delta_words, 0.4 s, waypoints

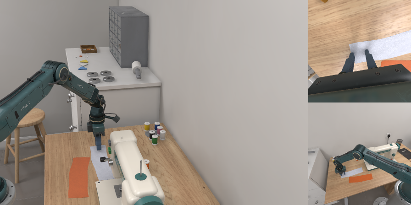R -225 766 1270, 0 100 0, 28 0 -96, 32. Camera 784, 1 40 92, 100 -3 0

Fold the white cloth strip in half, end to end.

R down 8 away 1 tipaway 0 close 3
